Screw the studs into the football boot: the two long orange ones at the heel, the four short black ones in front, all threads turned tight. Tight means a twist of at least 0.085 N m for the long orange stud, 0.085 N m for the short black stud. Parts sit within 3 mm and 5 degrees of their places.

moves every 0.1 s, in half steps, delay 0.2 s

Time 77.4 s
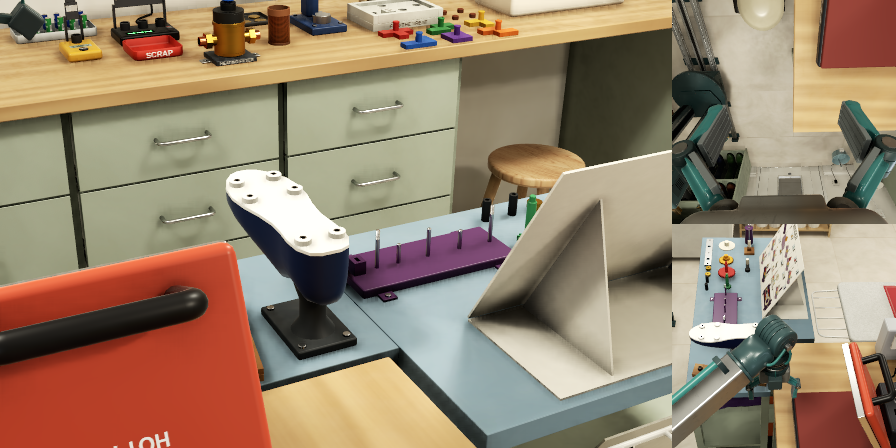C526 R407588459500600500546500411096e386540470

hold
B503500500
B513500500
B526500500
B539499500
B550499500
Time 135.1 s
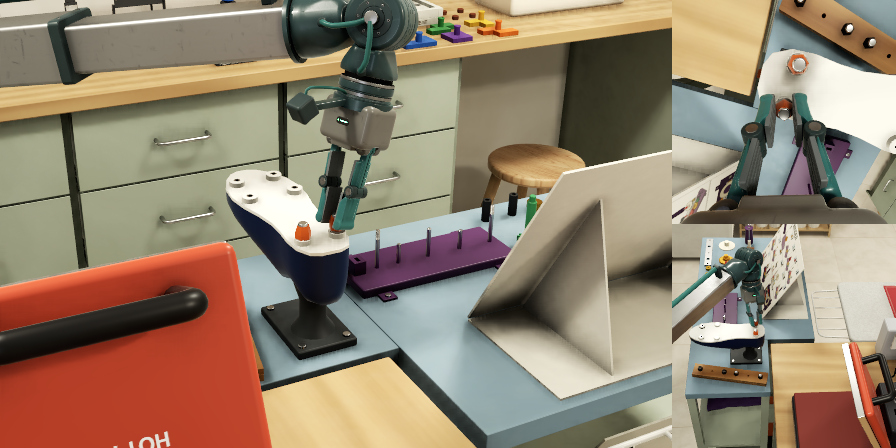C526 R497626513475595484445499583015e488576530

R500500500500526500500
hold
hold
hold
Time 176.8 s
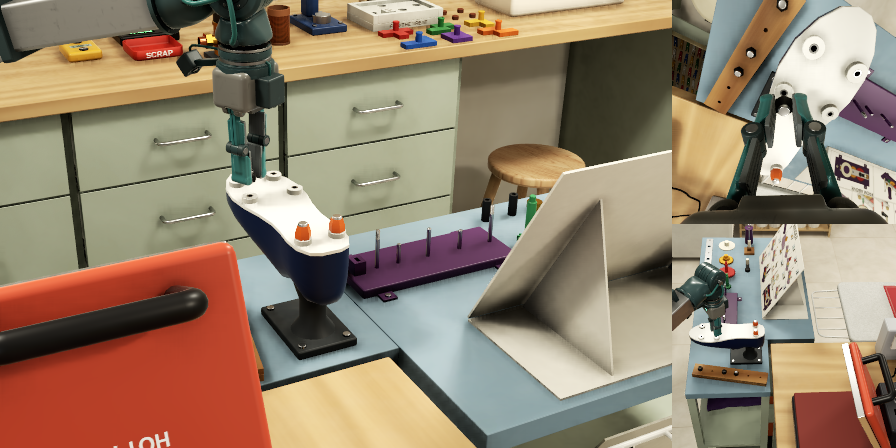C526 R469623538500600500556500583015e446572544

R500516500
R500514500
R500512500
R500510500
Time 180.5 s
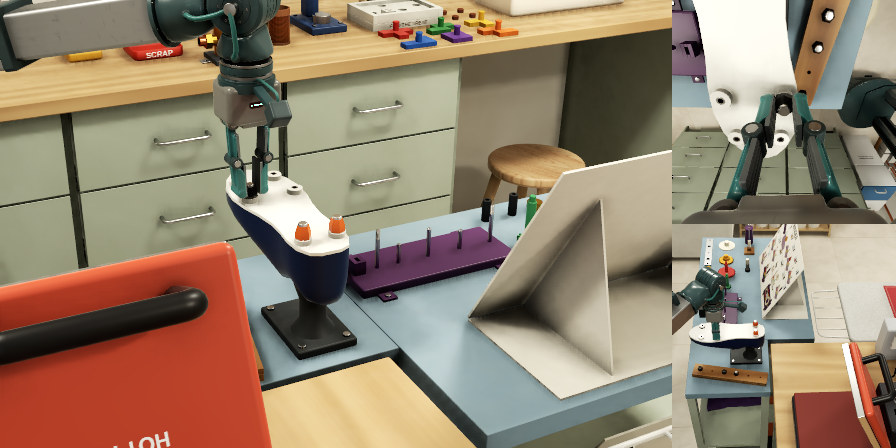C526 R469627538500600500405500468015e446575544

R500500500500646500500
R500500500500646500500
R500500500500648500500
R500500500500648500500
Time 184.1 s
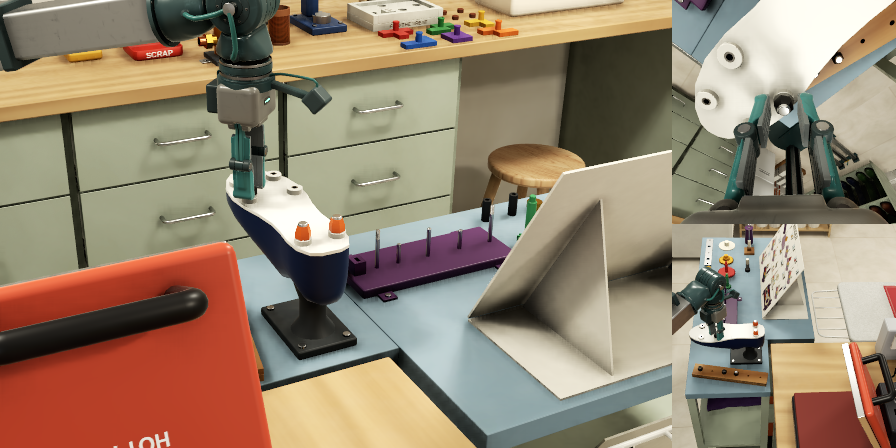C526 R469627538500600500490500400026e446575544

R500500500500344500500
R500500500500344500500
R500500500500344500500
R500500500500344500500
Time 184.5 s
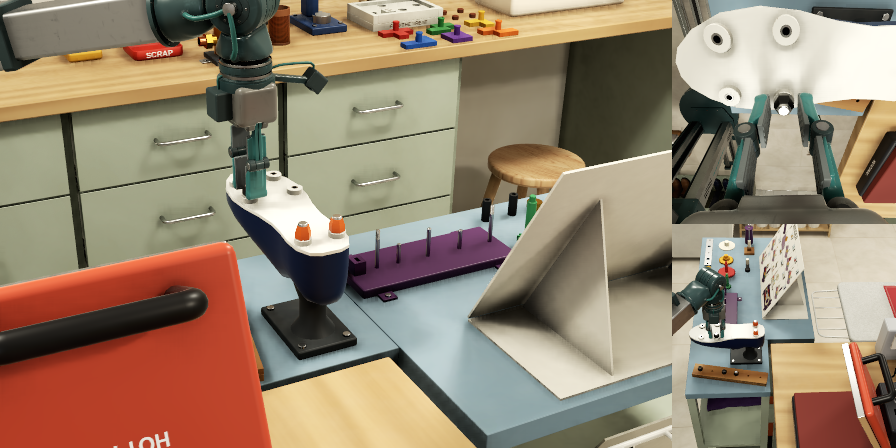C526 R469626538500600500567500426026e446575544

R500500500500344500500
R500500500500344500500
R500500500500352500500
R500500500500390500500
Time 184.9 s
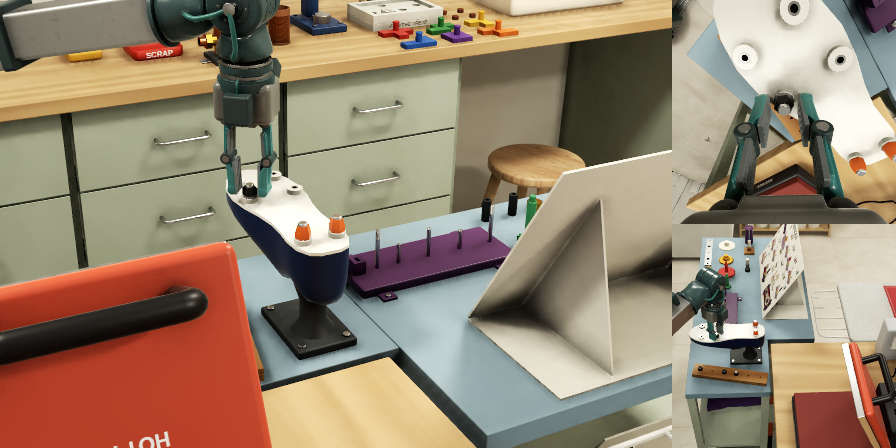C526 R469626537500600500600500500026e446575544

hold
hold
hold
hold
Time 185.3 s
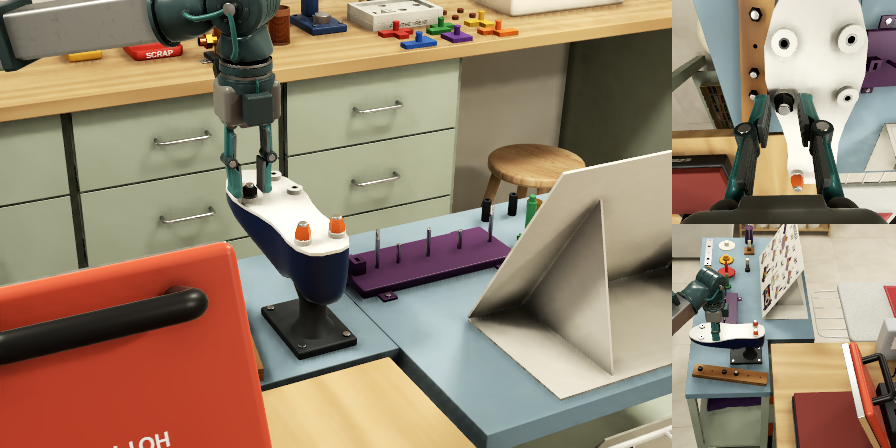C526 R469627537500600500589500546026e446575544

hold
R500500500500500500474
hold
hold
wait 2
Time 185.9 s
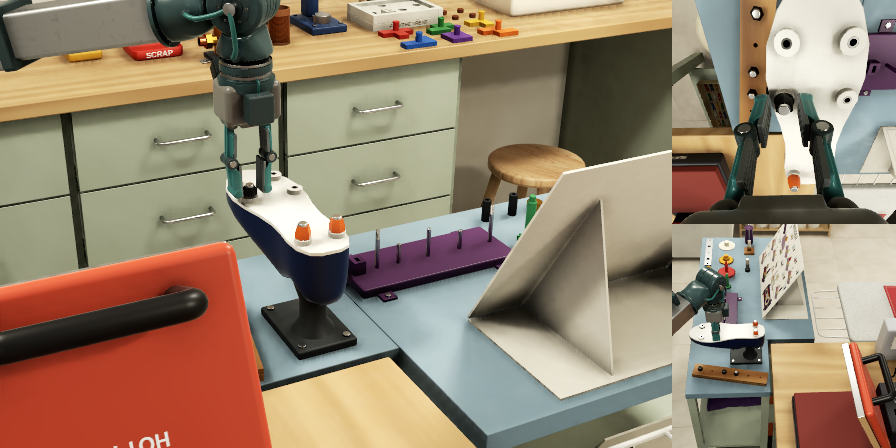C526 R469627537500600500589500546021e446575544

hold
R500500500500504500500
R500500500500526500500
R500500500500556500500
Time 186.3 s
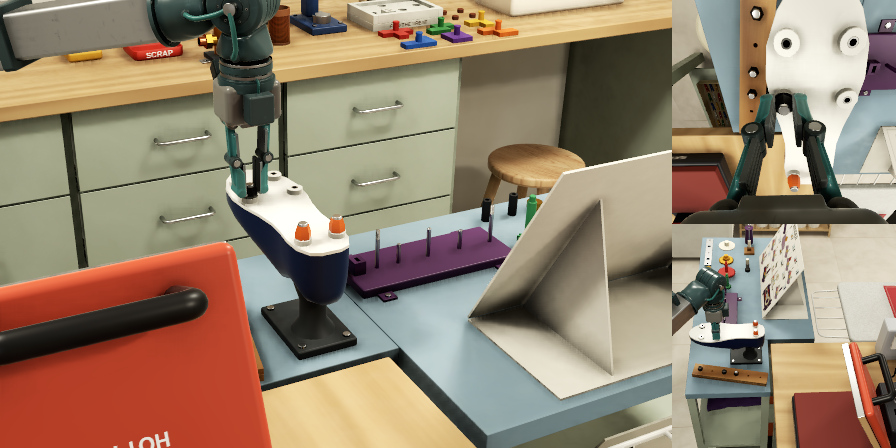C526 R469627538500600500589500546016e446575544

R500500500500594500500
R500500500500624500500
R500500500500642500500
R500500500500652500500
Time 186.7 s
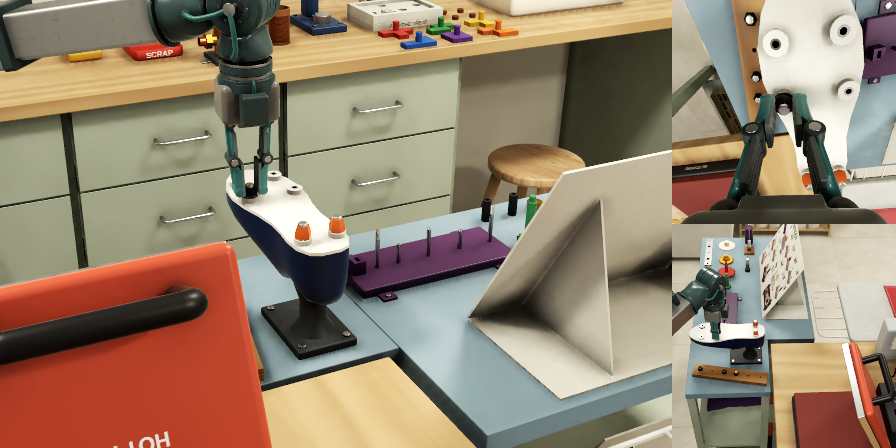C526 R469627537500600500599500517015e446575544

R500500500500654500500
R500500500500656500500
R500500500500656500500
R500500500500656500500
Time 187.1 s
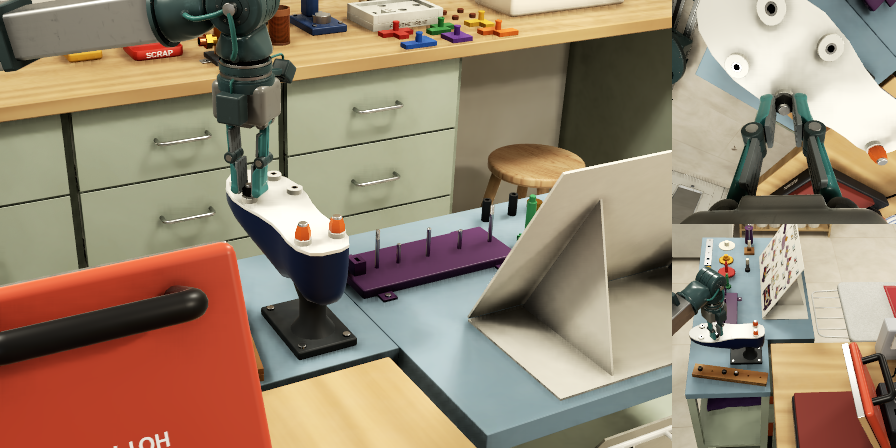C526 R469627538500600500581500441015e446575544

R500500500500656500500
R500500500500656500500
R500500500500656500500
R500500500500656500500
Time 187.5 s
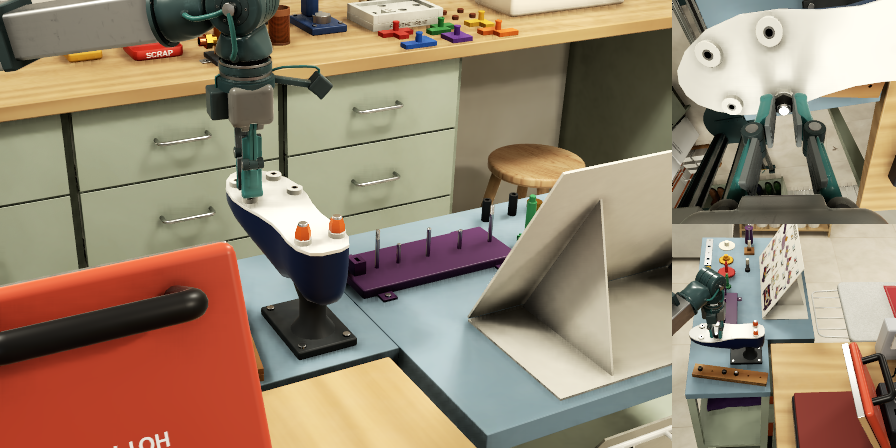C526 R469627538500600500511500401015e446575544

R500500500500656500500
R500500500500656500500
R500500500500656500500
R500500500500656500500
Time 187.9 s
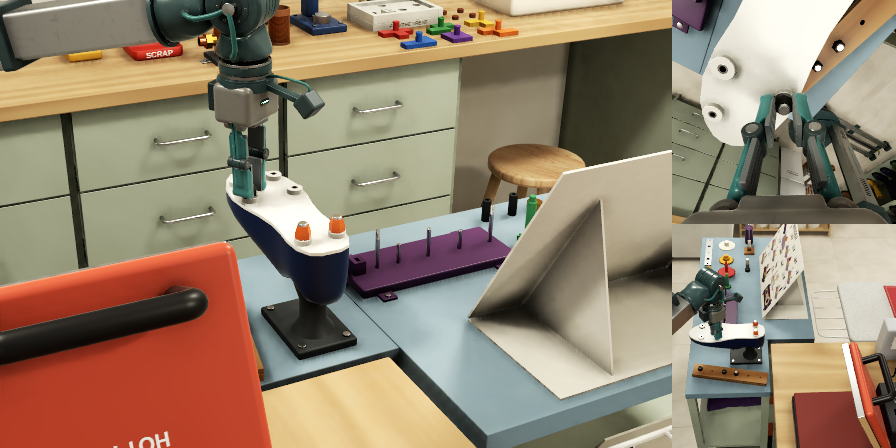C526 R469627538500600500434500425015e446575545

R500500500500656500500
R500500500500656500500
R500500500500656500500
R500500500500656500500
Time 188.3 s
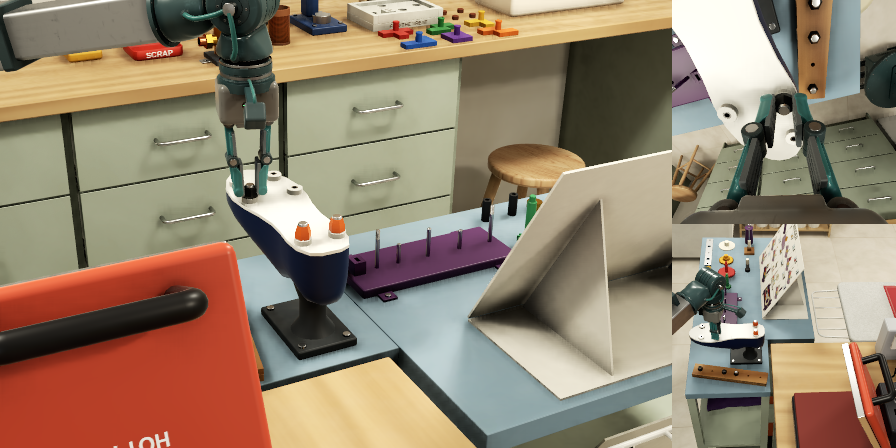C526 R469627538500600500400500498015e446575545

R500500500500656500500
R500500500500656500500
R500500500500656500500
R500500500500648500500
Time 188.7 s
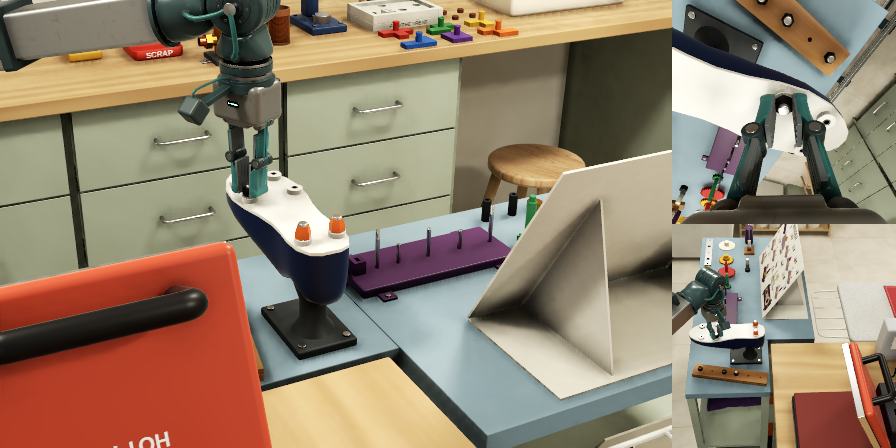C526 R469627538500600500431500573015e446575545

R500500500500610500500
hold
hold
hold
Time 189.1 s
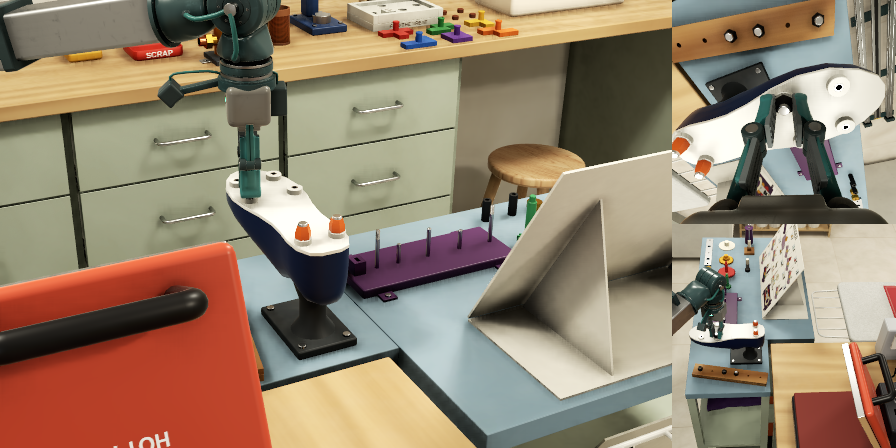C526 R469627538500600500497500600015e446575544

hold
hold
R500500500500500500510
hold
hold
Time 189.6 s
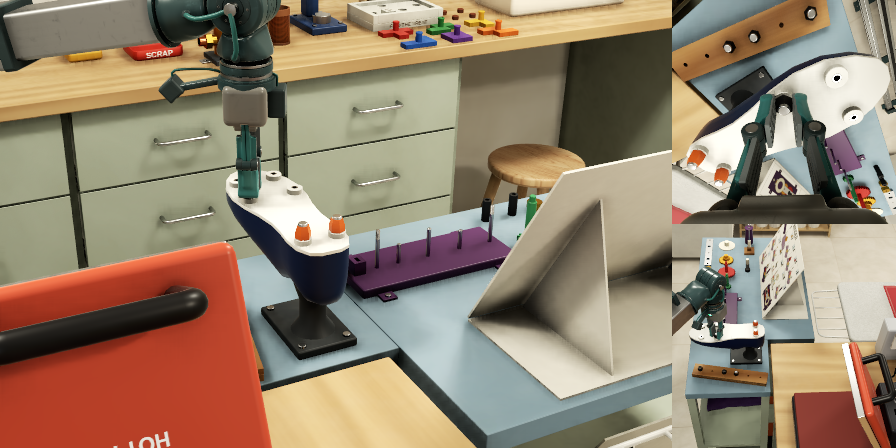C526 R469627538500600500504500600015e446575544

hold
R500500500500496500500
R500500500500474500500
R500500500500444500500
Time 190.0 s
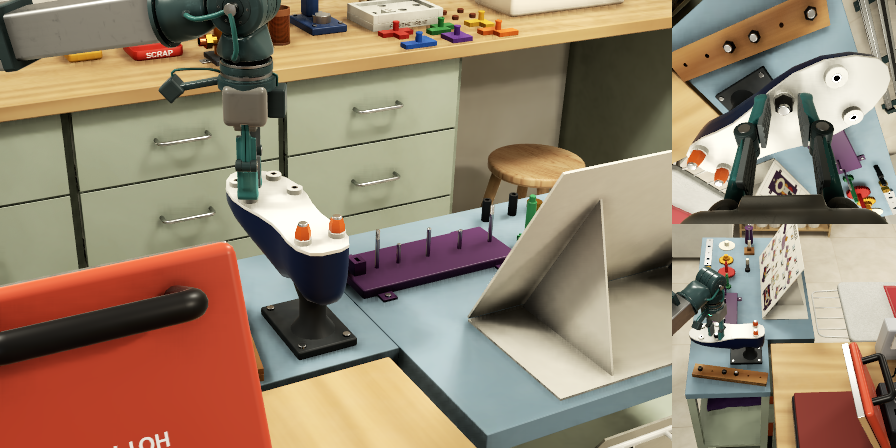C526 R469627538500600500504500600026e446575544

R500500500500406500500
R500500500500376500500
R500500500500358500500
R500500500500348500500
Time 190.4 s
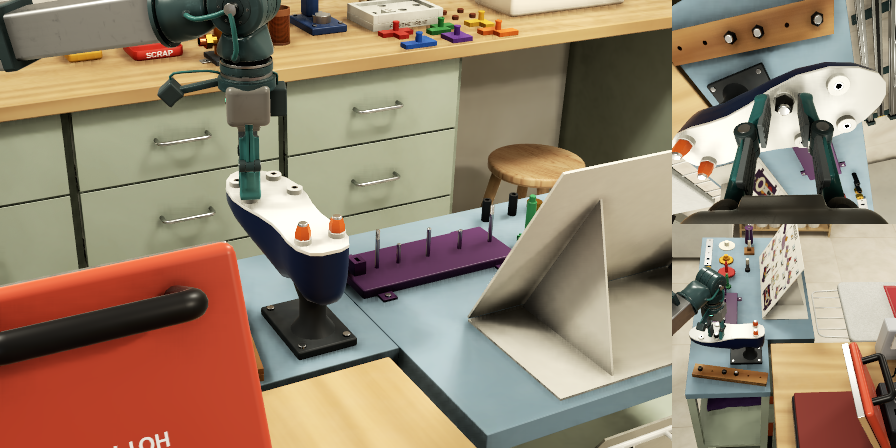C526 R469627538500600500473500596026e446575544

R500500500500346500500
R500500500500344500500
R500500500500344500500
R500500500500344500500
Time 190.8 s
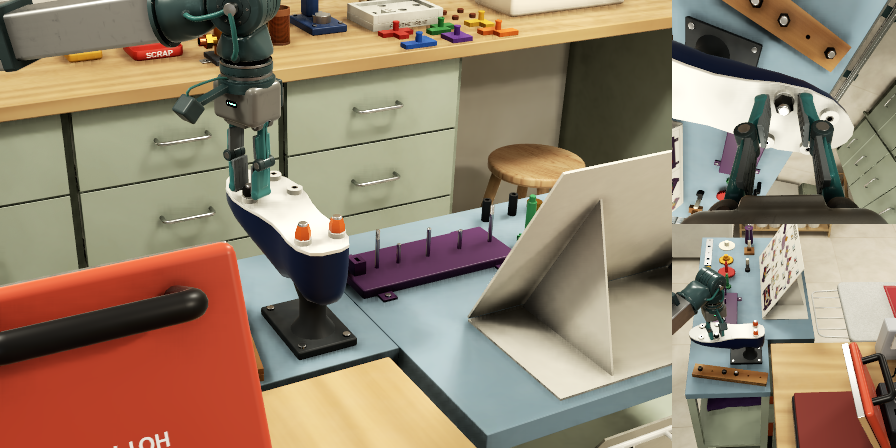C526 R469627538500600500412500548026e446575545

R500500500500344500500
R500500500500344500500
R500500500500344500500
R500500500500344500500
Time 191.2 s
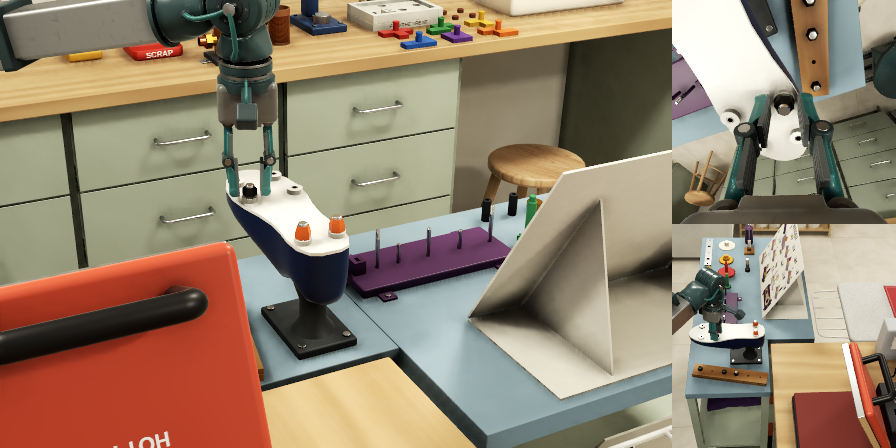C526 R469627538500600500405500467026e446575545

R500500500500344502500
R500500500500344502500
R500500500500344502500
R500500500500344500500
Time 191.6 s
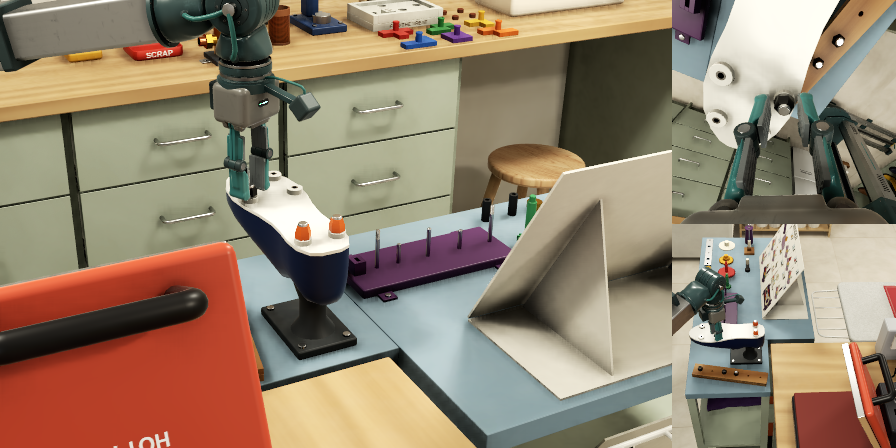C526 R469627538500600500461500408026e446575544

R500500500500344500500
R500500500500344500500
R500500500500346500500
R500500500500346500500
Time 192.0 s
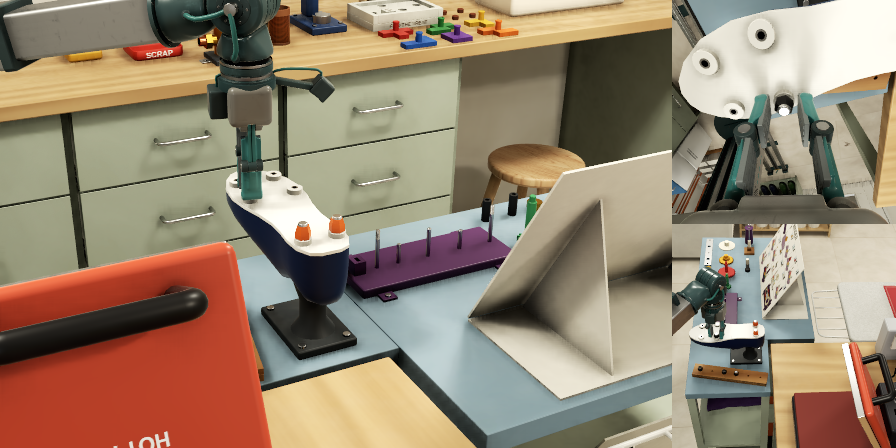C526 R469627538500600500541500409026e446575544

R500500500500344500500
R500500500500344500500
R500500500500344500500
R500500500500352500500
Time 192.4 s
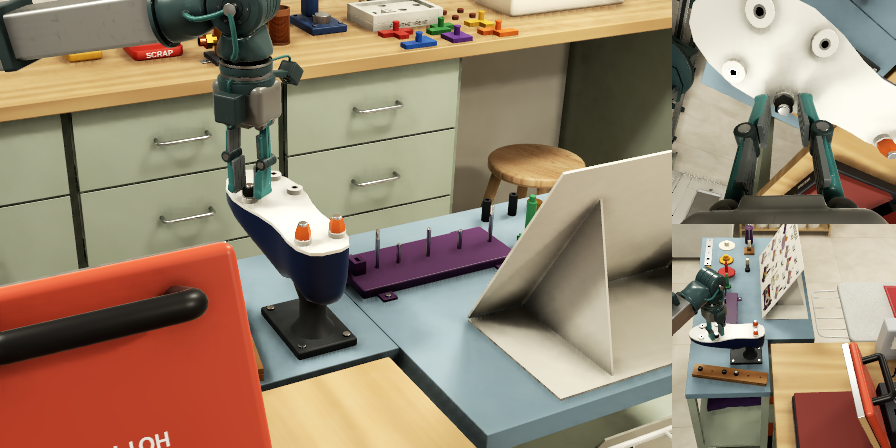C526 R469627538500600500595500469026e446575544

R500500500500390500500
hold
hold
R500500500500492500500
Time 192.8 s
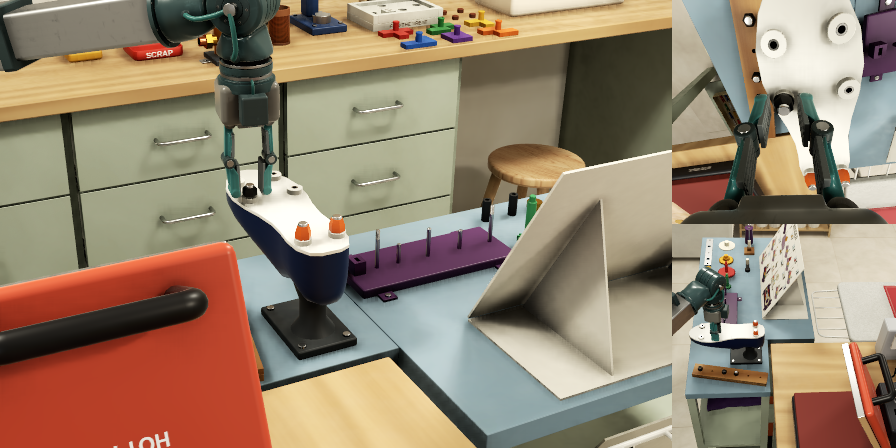C526 R469627538500600500592500540026e446575544

hold
hold
R500500500500500500474
hold
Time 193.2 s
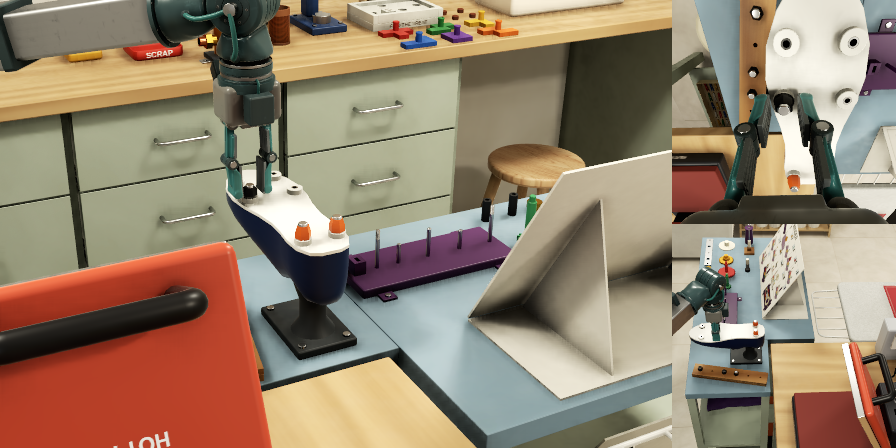C526 R469627538500600500589500546026e446575544

hold
hold
hold
hold
R500500500500504500500
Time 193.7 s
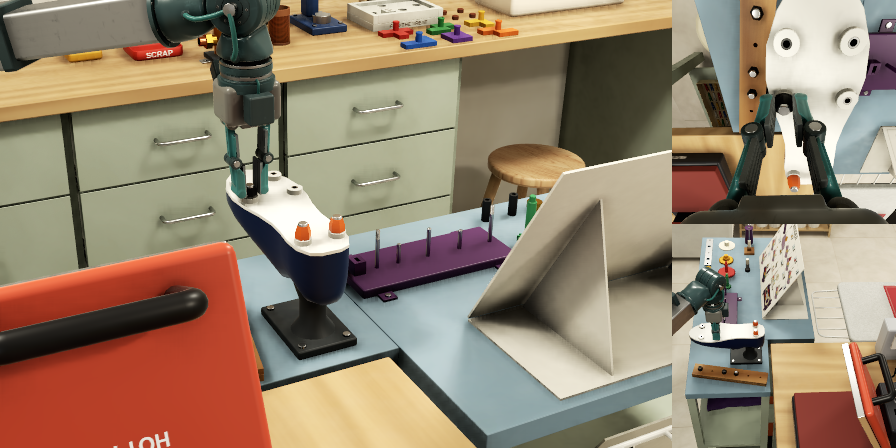C526 R469627538500600500589500546016e446575544

R500500500500526500500
R500500500500556500500
R500500500500594500500
R500500500500624500500
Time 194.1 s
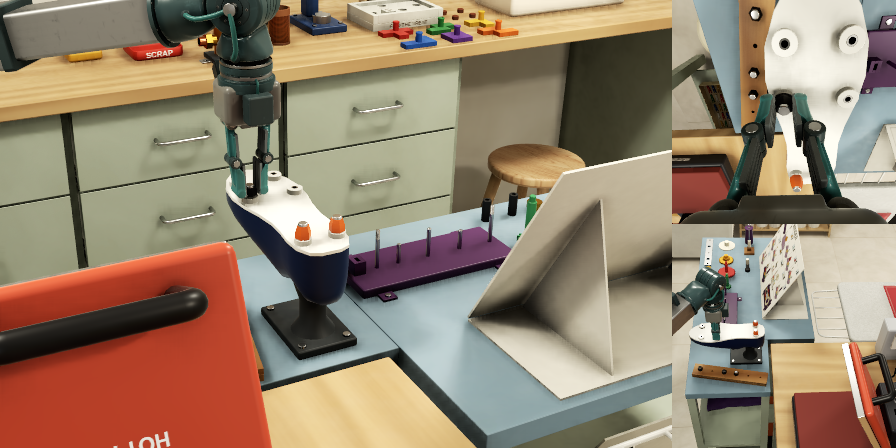C526 R469627538500600500593500537015e446575544

R500500500500642500500
R500500500500652500500
R500500500500654500500
R500500500500656500500
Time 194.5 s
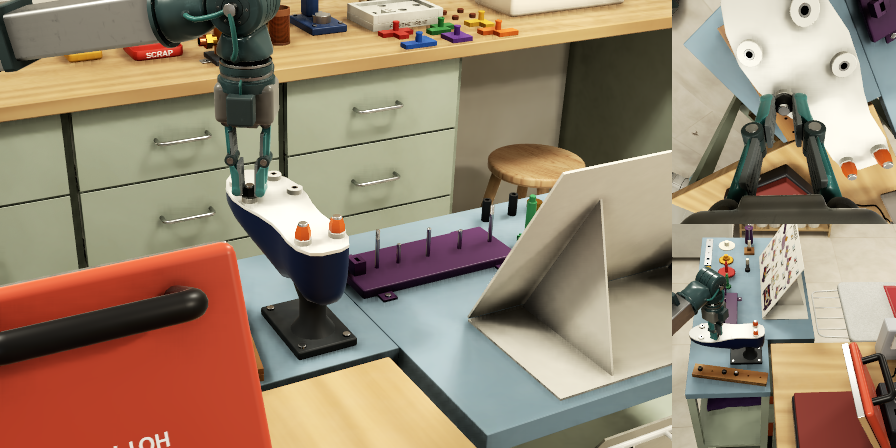C526 R469627538500600500595500469015e446575544

R500500500500656500500
R500500500500656500500
R500500500500656500500
R500500500500656500500
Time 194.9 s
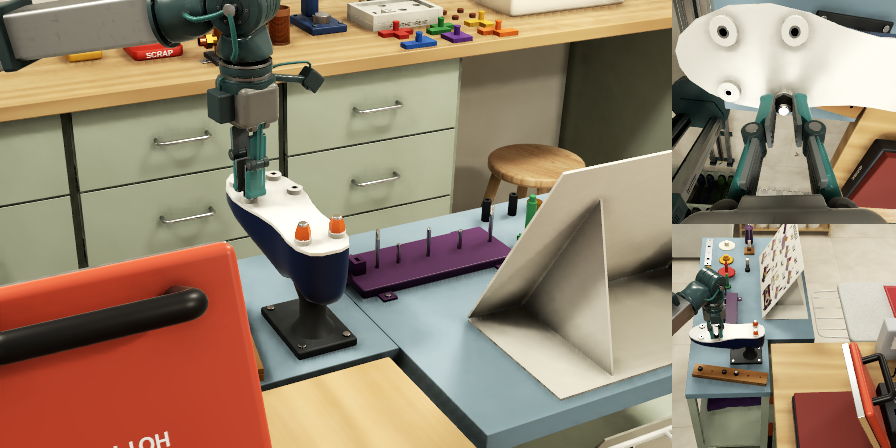C526 R469627538500600500541500409015e446575544

R500500500500656500500
R500500500500656500500
R500500500500656500500
R500500500500656500500
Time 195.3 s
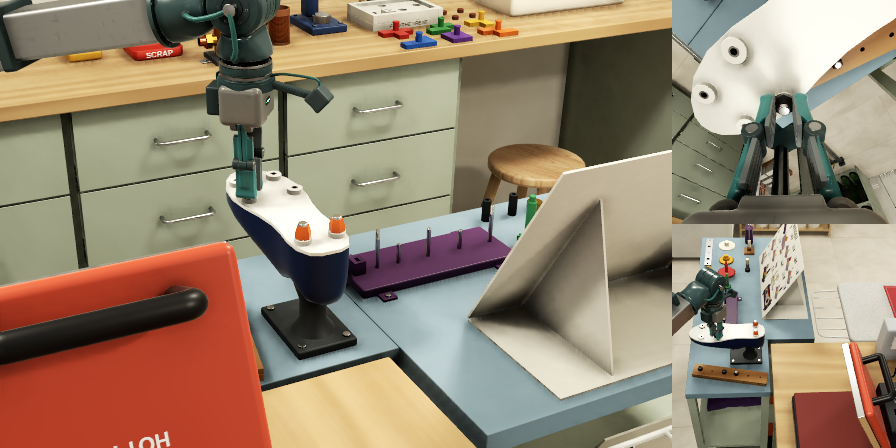C526 R469627538500600500460500408015e446575544

R500500500500656500500
R500500500500656500500
R500500500500656500500
R500500500500656500500
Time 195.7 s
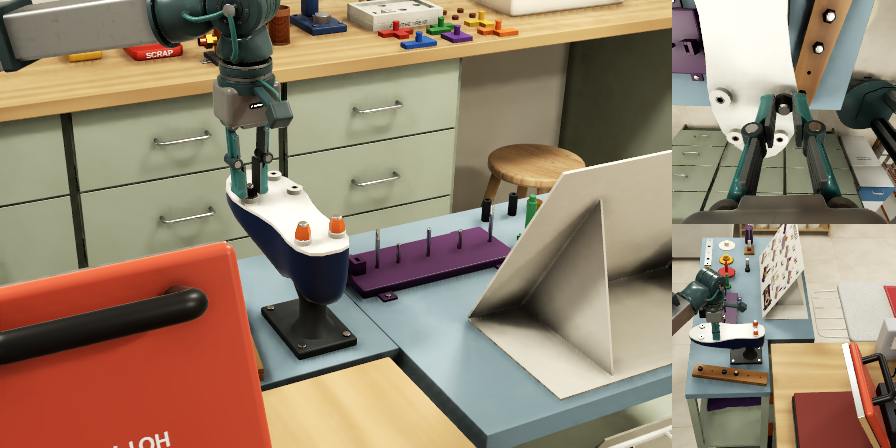C526 R469627538500600500405500468015e446575544

R500500500500656500500
R500500500500656500500
R500500500500656500500
R500500500500656500500
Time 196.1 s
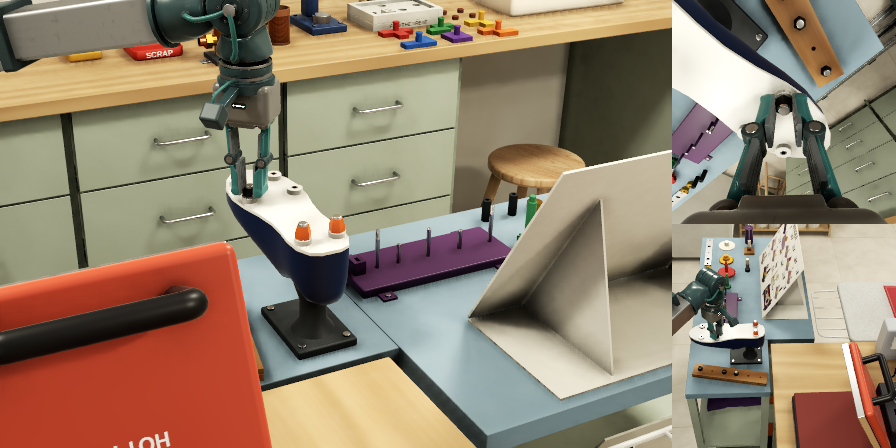C526 R469627538500600500412500548015e446575544

R500500500500656500500
R500500500500648500500
R500500500500610500500
hold
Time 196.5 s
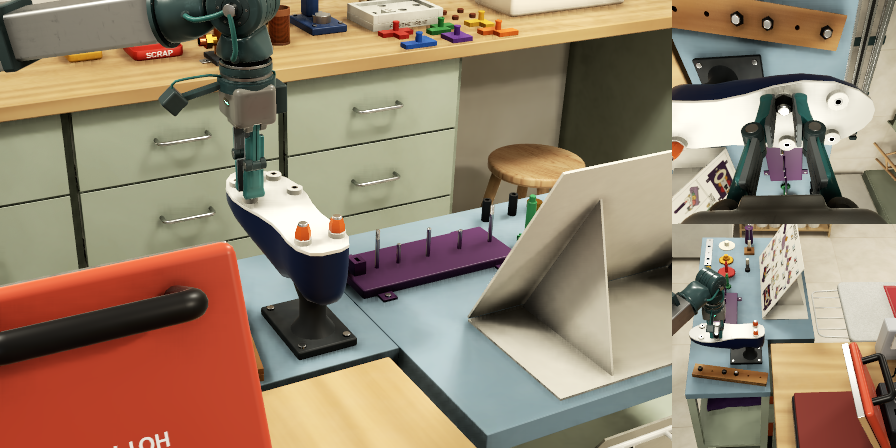C526 R469627538500600500476500597015e446575544

hold
hold
hold
hold
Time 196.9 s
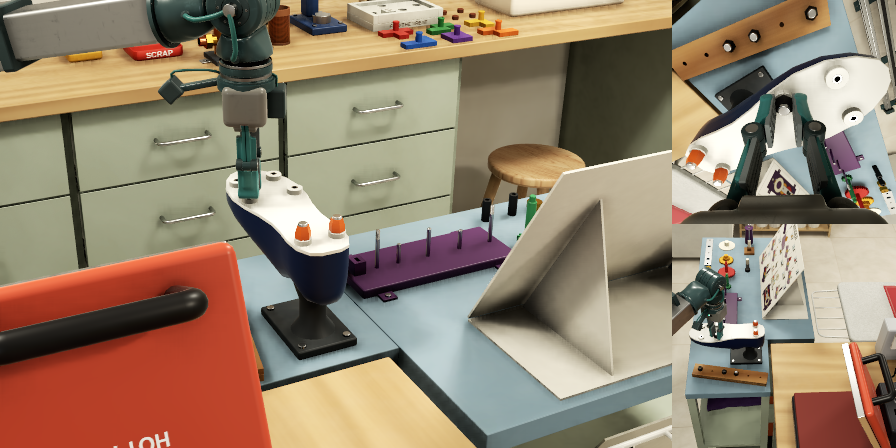C526 R469627538500600500504500600015e446575544

R500500500500500500510
hold
hold
hold
R500500500500496500500
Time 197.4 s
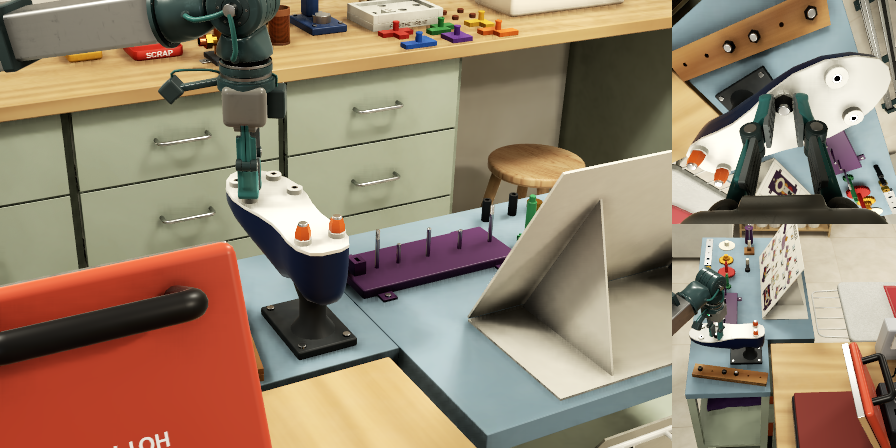C526 R469627538500600500504500600025e446575544

R500500500500474500500
R500500500500444500500
R500500500500406500500
R500500500500376500500
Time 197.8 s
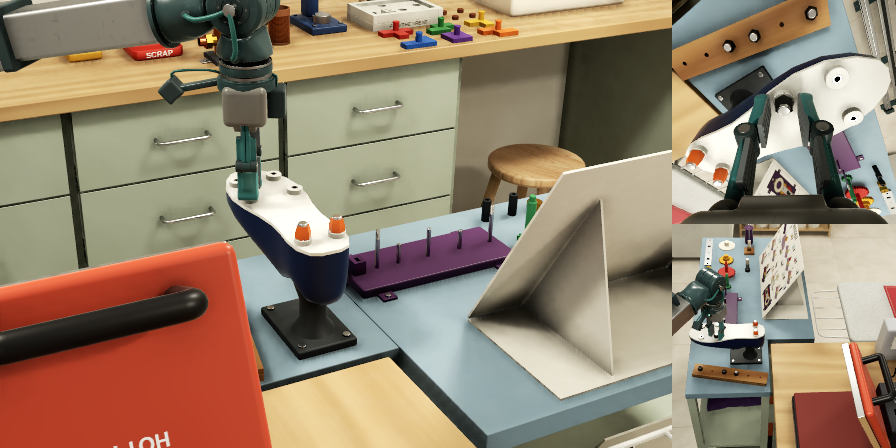C526 R469627538500600500498500600026e446575544

R500500500500358500500
R500500500500348500500
R500500500500346500500
R500500500500344500500
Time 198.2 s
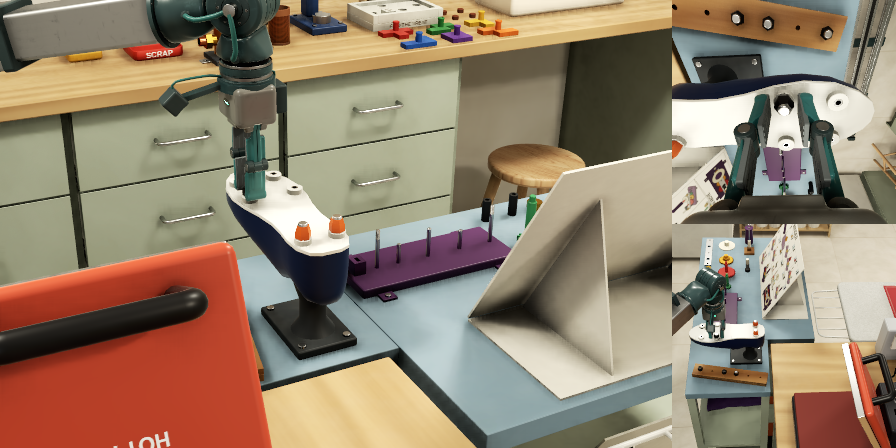C526 R469627538500600500439500579026e446575544

R500500500500344500500
R500500500500344500500
R500500500500344500500
R500500500500344500500
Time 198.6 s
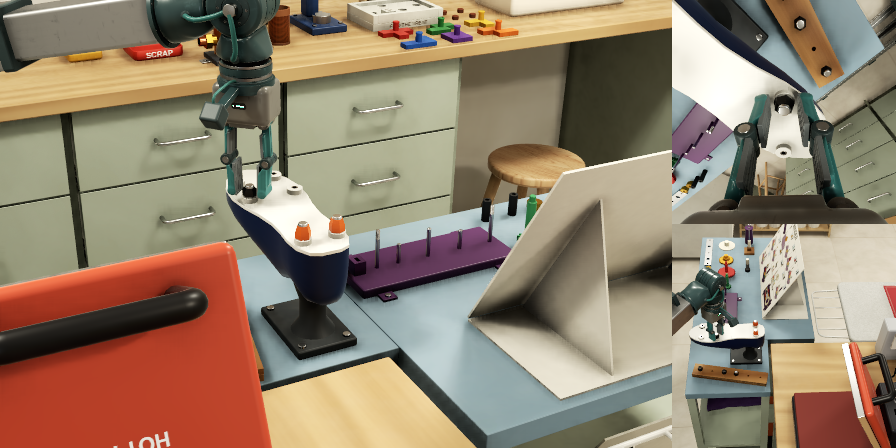C526 R469627538500600500400500508026e446575544

R500500500500344500500
R500500500500344500500
R500500500500344500500
R500500500500344500500
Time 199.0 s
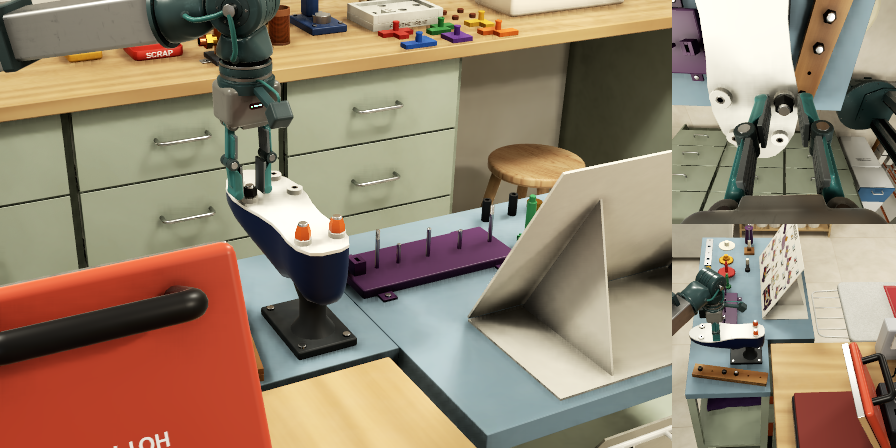C526 R469627538500600500427500432026e446575544

R500500500500344500500
R500500500500344500500
R500500500500344500500
R500500500500346500500
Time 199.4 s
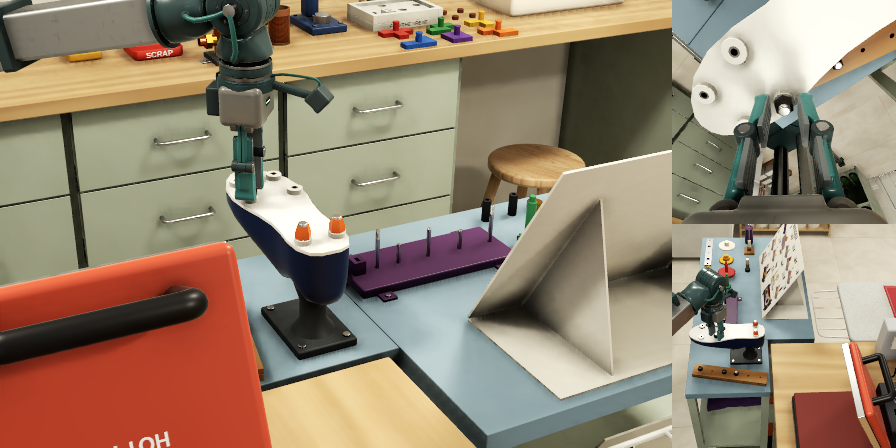C526 R469627538500600500501500400026e446575544

R500500500500346500500
R500500500500344500500
R500500500500344500500
R500500500500344500500
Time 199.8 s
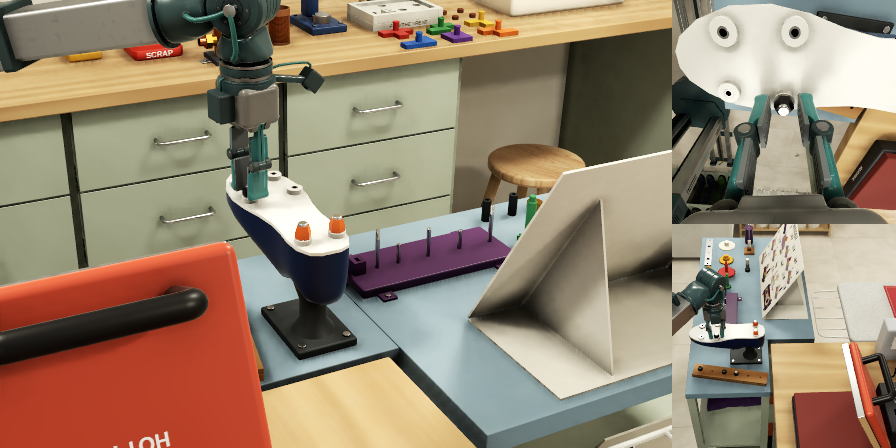C526 R469627538500600500574500433026e446575544

R500500500500344500500
R500500500500352500500
R500500500500390500500
hold
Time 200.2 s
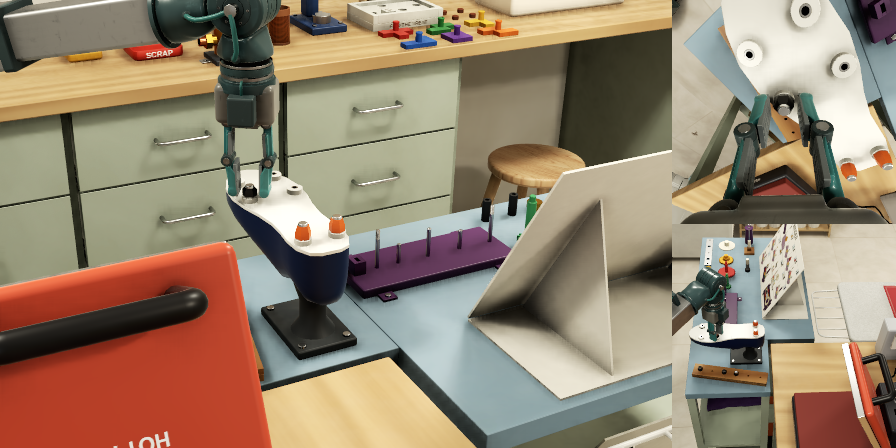C526 R469627538499600500599501510026e446575544

hold
hold
hold
hold
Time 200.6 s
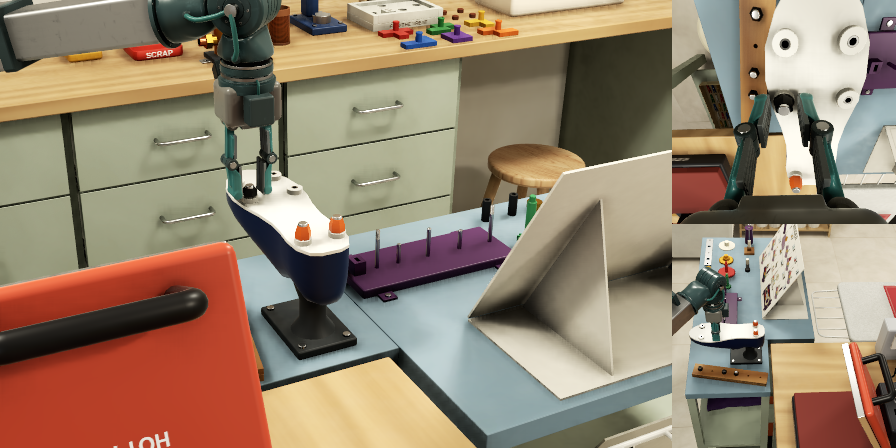C526 R469627538499600500589501546026e446575544

R500500500500500500474
hold
hold
hold
hold
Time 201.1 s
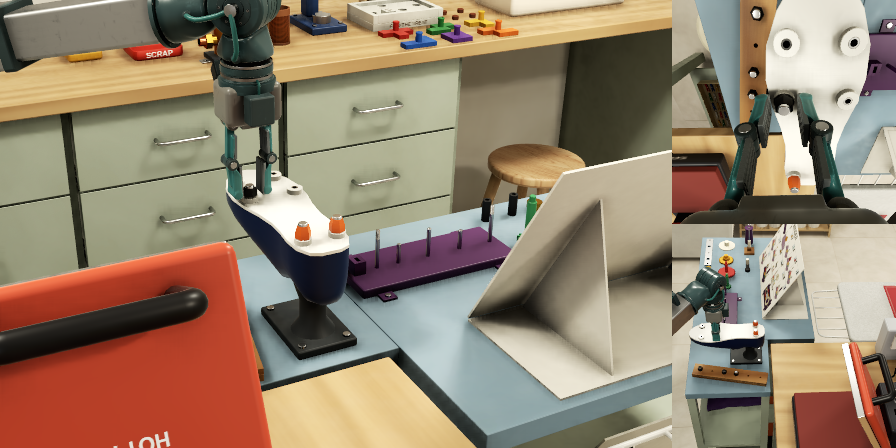C526 R469627538499600500589501546017e446575544

hold
R500500500500504500500
R500500500500526498500
R500500500500556498500
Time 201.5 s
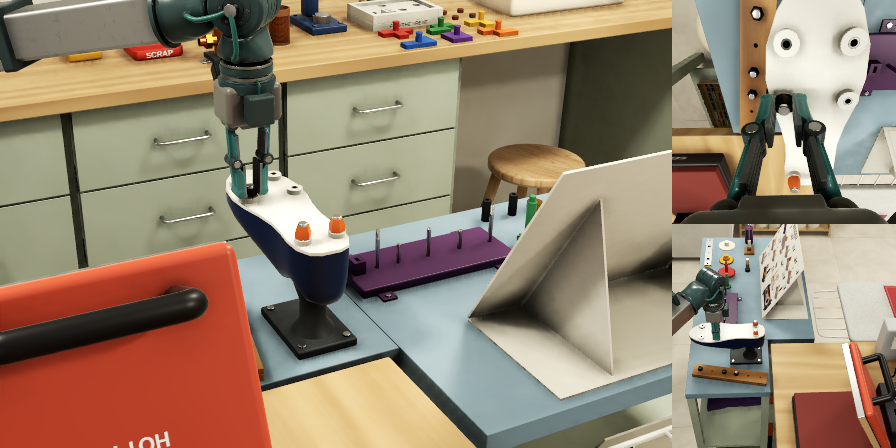C526 R469627538499600500589500546015e446575544

R500500500500594498500
R500500500500624500500
R500500500500642500500
R500500500500650500500
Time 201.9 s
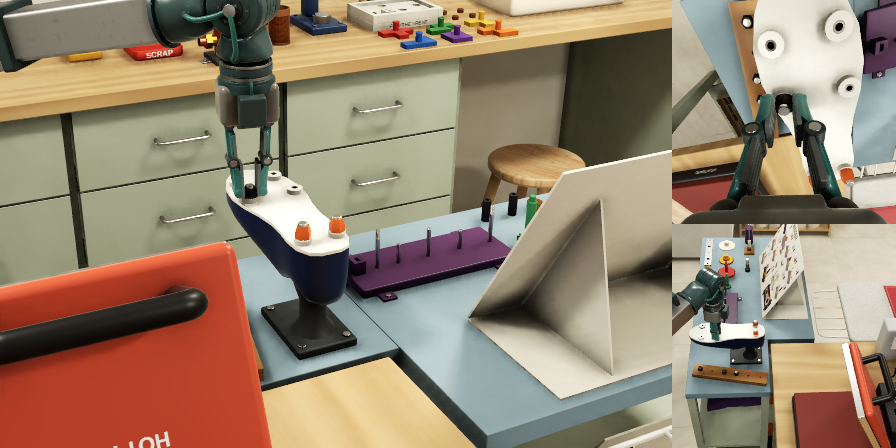C526 R469627538500600500600500508015e446575544

R500500500500654500500
R500500500500656500500
R500500500500656500500
R500500500500656500500
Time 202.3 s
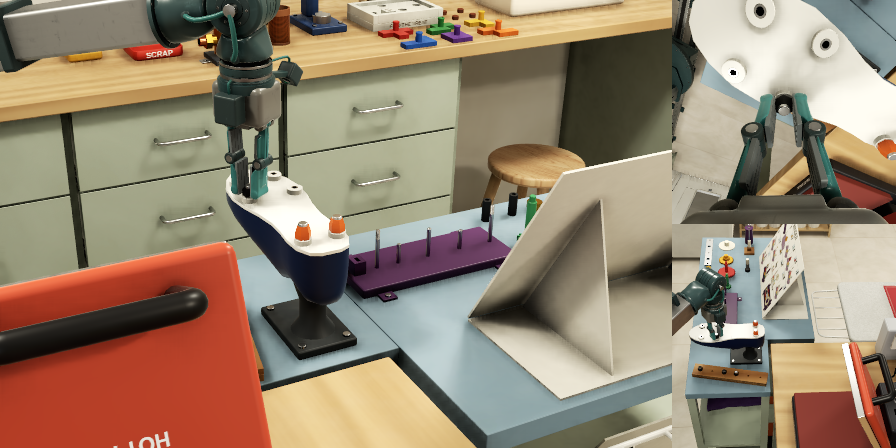C526 R469627538500600500575500433015e446575544

R500500500500656500500
R500500500500656500500
R500500500500656500500
R500500500500656500500
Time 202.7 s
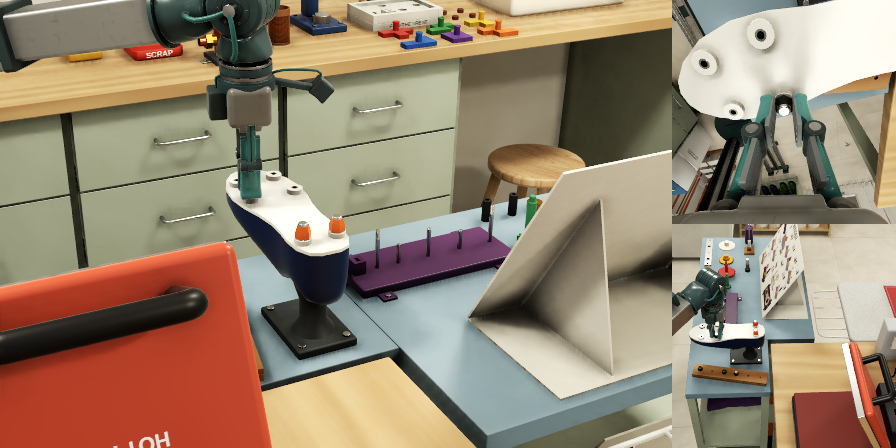C526 R469627538500600500501500400015e446575544

R500500500500656500500
R500500500500656500500
R500500500500656500500
R500500500500656500500
